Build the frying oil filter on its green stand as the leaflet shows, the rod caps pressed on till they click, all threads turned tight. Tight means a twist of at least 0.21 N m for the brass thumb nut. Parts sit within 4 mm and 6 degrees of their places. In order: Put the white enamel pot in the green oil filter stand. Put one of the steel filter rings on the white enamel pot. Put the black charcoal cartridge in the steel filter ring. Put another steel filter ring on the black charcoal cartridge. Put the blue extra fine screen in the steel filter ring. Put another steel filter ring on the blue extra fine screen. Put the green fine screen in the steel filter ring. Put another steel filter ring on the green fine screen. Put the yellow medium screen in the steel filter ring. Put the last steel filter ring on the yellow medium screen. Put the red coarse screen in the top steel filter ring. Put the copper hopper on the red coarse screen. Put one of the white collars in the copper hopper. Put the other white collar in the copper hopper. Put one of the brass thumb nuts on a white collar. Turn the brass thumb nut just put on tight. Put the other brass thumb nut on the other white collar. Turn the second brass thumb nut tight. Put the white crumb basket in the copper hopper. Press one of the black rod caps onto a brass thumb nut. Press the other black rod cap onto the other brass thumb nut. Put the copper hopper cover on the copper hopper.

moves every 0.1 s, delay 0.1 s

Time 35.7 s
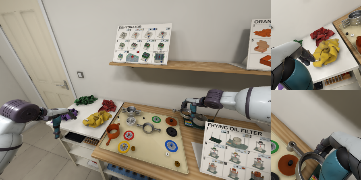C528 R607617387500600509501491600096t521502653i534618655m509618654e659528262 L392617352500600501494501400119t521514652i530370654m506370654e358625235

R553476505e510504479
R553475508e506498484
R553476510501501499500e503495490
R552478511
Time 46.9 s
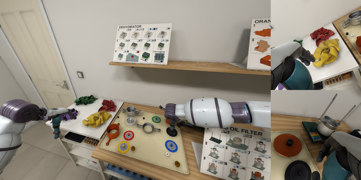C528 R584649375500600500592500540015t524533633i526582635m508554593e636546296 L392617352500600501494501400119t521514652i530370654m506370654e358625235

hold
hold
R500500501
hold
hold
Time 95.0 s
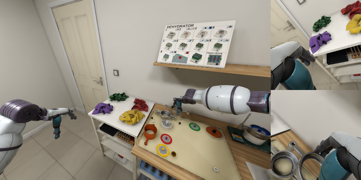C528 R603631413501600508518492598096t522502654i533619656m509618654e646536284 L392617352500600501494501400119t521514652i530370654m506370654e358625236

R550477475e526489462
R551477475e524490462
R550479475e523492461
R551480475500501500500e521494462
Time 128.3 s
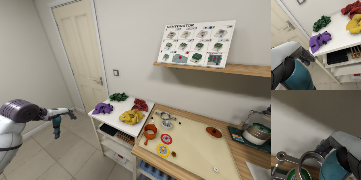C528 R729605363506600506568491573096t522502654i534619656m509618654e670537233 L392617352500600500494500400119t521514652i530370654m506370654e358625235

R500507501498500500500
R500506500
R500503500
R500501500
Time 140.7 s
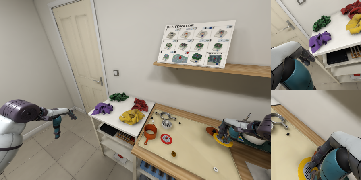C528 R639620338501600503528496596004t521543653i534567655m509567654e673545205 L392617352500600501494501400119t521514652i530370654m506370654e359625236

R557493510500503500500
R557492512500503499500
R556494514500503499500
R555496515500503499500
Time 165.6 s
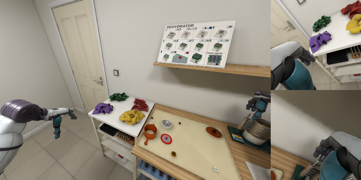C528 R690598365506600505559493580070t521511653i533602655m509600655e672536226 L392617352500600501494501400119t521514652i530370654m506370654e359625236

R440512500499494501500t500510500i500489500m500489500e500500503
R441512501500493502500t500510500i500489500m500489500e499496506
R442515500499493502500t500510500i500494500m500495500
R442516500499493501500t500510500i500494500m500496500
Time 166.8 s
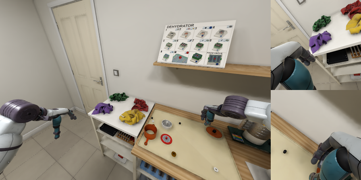C528 R617620364503600504536495593024t522536652i533580654m509580654e667537245 L392617352500600500494500400119t521514652i530370654m506370654e358625235

R446526500500492501500e490506531
R445527500500491502500e489508532
R445526500499491501500e487510534
R446525500500493501500e485511535
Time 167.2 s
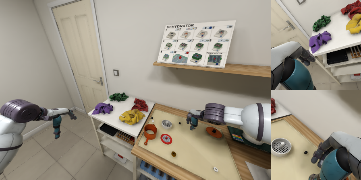C528 R596631364501600504525496597028t521533653i533582654m509582655e663540258 L392617352500600500494500400119t521514652i530370654m506370654e358625235

R447526500500495501500e482513538
R450528499e481516538
R460524500e482515532
R472519500
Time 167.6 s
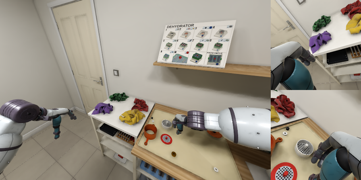C528 R577640363501600503519497598028t521533653i533582654m509582655e657544269 L392617351500600500494500400119t521514652i530370654m506370654e358625235

R487511500
hold
R501500500
hold
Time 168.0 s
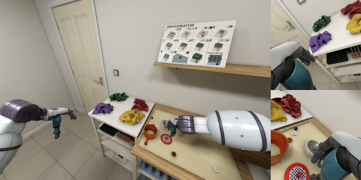C528 R570645364501600503519496598028t521533653i533582654m509582655e653547275 L392617352500600500494500400119t521514652i530370654m506370654e358625235

hold
R496510501
R492520501
R489530501e491517514
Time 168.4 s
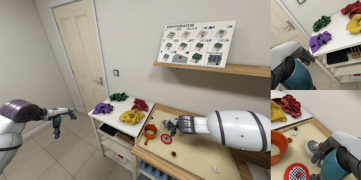C528 R570646364501600504519496598028t521533653i533582654m509582655e653548276 L392617352500600501494501400119t521514652i530370654m506370654e358625236

R490531502e490517514
R492527501
R495519500
R497513500
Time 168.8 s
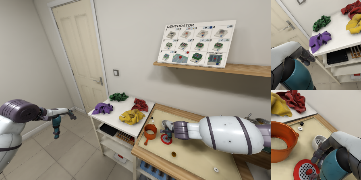C528 R566658364501600503519497598028t521533653i533582654m509582655e649555280 L392617351500600500494500400119t521514652i530370654m506370654e358625235

R498512500
R499508500
R500504500
hold
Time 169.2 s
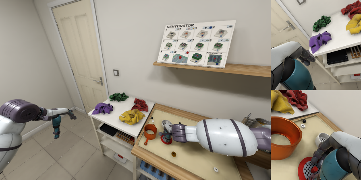C528 R564662364501600503519497598028t521533653i533582654m509582655e648558282 L392617352500600500494500400119t521514652i530370654m506370654e358625235

hold
hold
Rt500505500i500497500m500496500
Rt500506500i500496500m500495500
Rt500506500i500496500m500494500
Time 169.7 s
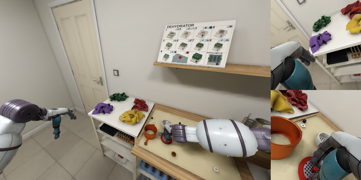C528 R565662364501600503519497598022t521537654i533580654m509579655e648559282 L392617352500600500494500400119t521514652i530370654m506370654e358625235

Rt500505500i500496500m500494500
Rt500505500i500496500m500494500
Rt500505500i500496500m500494500
Rt500505500i500495500m500494500
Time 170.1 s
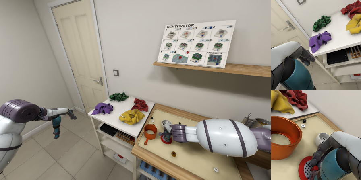C528 R565662364501600503519497598010t521543654i533575654m509571655e648559282 L392617351500600500494500400119t521514652i530370654m506370654e358625235

Rt500505500i500495500m500494500
Rt500501499i500495500m500495499
Rt500503499i500499500m500498499
Rt500507498i500499499m499497498
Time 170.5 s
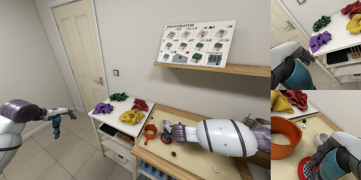C528 R565662364501600503519496598005t521544654i534571655m510567655e648559282 L392617351500600500494500400119t521514652i530370654m506370654e358625235

Rt501508498
Ri499498499
Rt500506498i499497499
Rt500504499m500498499
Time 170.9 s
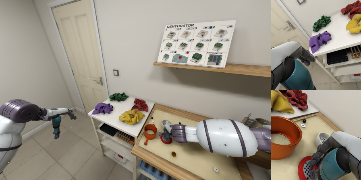C528 R565662364501600503519496598003t522546653i534572655m509567655e648559282 L392617351500600500494500400119t521514652i530370654m506370654e358625235

hold
hold
R503490499e502491497
R509479498e507484491
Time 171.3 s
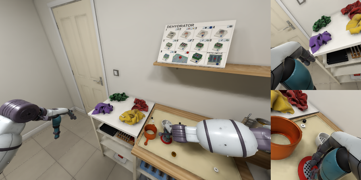C528 R565662364501600503519497598003t522546653i534572655m509567654e648558281 L392617351500600500494500400119t521514652i530370654m506370654e358625235

R523471495e516479478
R537474490m500499500e523481467
R548474489500501500500e527481458
R551474489500502500500e526482455
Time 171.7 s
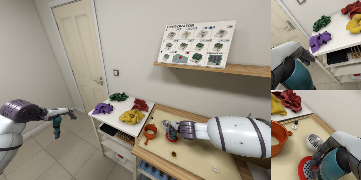C528 R575652362501600504519496598003t522546653i534572655m509567655e654552274 L392617352500600500494500400119t521514652i530370654m506370654e359625235

R552476488499503500500e523484454
R551477488499503500500e521486454
R551478489500503500500t500505499m500498499e518488454
R551479488500503500500t500506498e516491454
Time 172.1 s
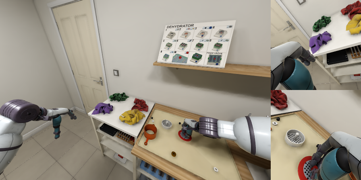C528 R598641357501600504523496597003t522546653i534572655m509567655e666544251 L392617352500600500494500400119t521514652i530370654m506370654e359625235

R553477488500503500500i499496499e514492453
R553479488499503500500t500505499i499497499e512494455
R553479489499503500500t500505499i499496499e510496456
R552479490e507498458
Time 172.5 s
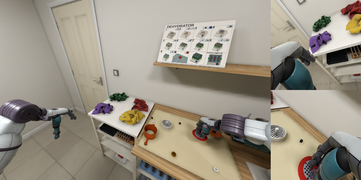C528 R617634352500600503527497596003t521546653i533572655m509567655e670542236 L392617351500600501494501400119t521514652i530370654m506370654e358625235

R552480490500502499500t500506498e506499459
R553480491500503499500e504500464
R554482491500503500500e503502467
R554481493500503500500e502502470
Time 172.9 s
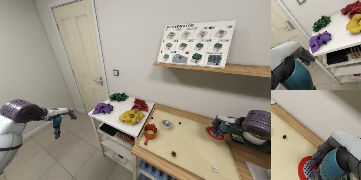C528 R638626349501600503530497595003t521546653i533572655m509567655e673542221 L392618352500600500494500400119t521514652i530370654m506370654e359625236

R555482494500503500500e501502475
R555483497500503499500
R555484498
R555484500500502499500
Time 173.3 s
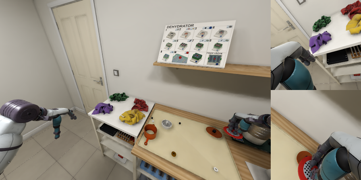C528 R660619347501600503534496594003t521546653i533572655m509567655e673543210 L392617352500600500494501400119t521514652i530370654m506370654e358625236

R556486502500502500500
R556488504500502500500
R556490508500502499500e500494509
R555491511500503499500e500493516
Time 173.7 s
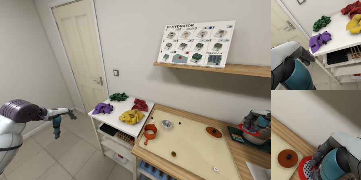C528 R683613348501600503536497593003t521546653i533572655m509567655e673543208 L392617352500600501494501400119t521514652i530370654m506370654e358625236

R555493514e499491520
R554495517500502500500
R554496519501503499500
R553501519500503499500
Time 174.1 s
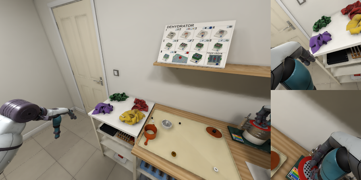C528 R705610354500600503538497592003t521546653i533572655m509567655e673540216 L392617352500600501494501400119t521514652i530370654m506370654e358625236

R553502519500503499500
R549503518
R537508513e495503532
R524512509e495502522
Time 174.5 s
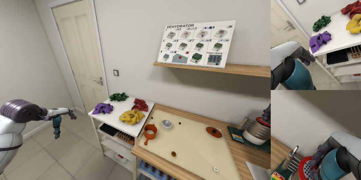C528 R725611361500600503541497591003t521546653i533572655m509567655e671540231 L392617352500600500494500400119t521514652i530370654m506370654e358625235

R512509504e497501511
Re499502503
Rt500504499i500497499
hold
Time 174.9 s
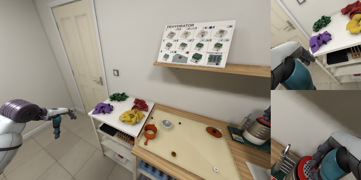C528 R730614363501600503541497591003t521546653i533572655m509567655e670541237 L392617352500600501494501400119t521514652i530370654m506370654e358625236

hold
hold
hold
R500505500501500500500
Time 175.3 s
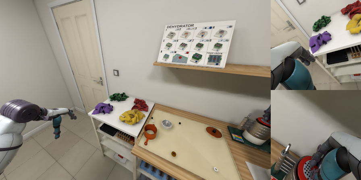C528 R730614363501600503541497591003t521546653i534571655m509567655e670541237 L392617352500600500494500400119t521514652i530370654m506370654e358625235

R500510501
R500514501501500499500
R500512501
R500512500
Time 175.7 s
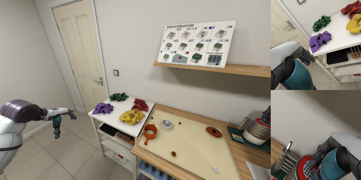C528 R730618363502600504541495591003t521546653i534571655m509567655e670543237 L392617352500600500494500400119t521514652i530370654m506370654e358625236

R500511500
R500507500
hold
hold
